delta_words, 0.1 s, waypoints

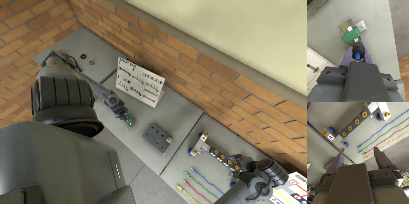R 429 735 -45, 0 100 0, 38 0 -92, 94. L -224 943 292, 0 100 0, -98 0 -21, 34. Base. Camera 1046, 0 91 40, 100 0 0

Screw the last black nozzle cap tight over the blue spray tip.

R right 0 L up 1 near 1 cw 1 close 10 B501500500
